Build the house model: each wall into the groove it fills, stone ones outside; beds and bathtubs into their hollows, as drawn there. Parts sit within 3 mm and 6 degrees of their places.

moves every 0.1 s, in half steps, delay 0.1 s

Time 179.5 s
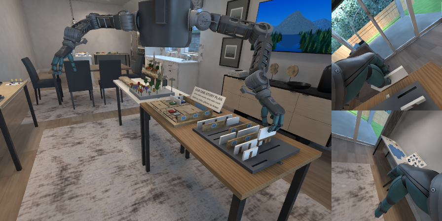C522 R361541497500600500473500404096t515488623i521606624m504606625r487607622e368466608 L615585414504600495456506589003t515462625i524444625m506443625r490458556e632487507

hold
hold
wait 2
B501499504
B503497518
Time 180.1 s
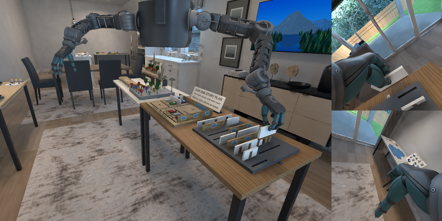C522 R361541497500600500473500404096t515488623i521606624m504606625r487607622e368466608 L615585414504600496456505589003t515462625i524444625m506443625r490458556e633485506

B505494536
B507492552
B508490561
B508489563
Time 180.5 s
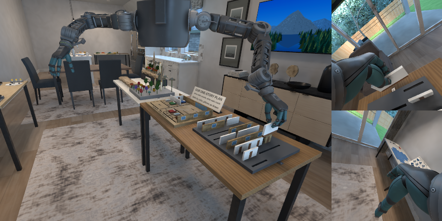C522 R364541484500600500482500402096t515488623i521606624m504606625r487607622e361466594 L625585424504600496448505585003t515462625i524444625m506443625r490458556e634485518

B507490558
B505492546
B503495528
hold
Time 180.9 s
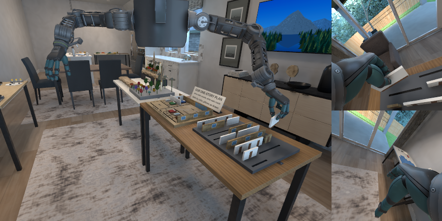C522 R375541459500600501500501400096t515488623i521606624m504606625r487607622e352466566 L642585446504600497433505574003t515462625i524444625m506443625r490458556e635485541

hold
hold
hold
hold
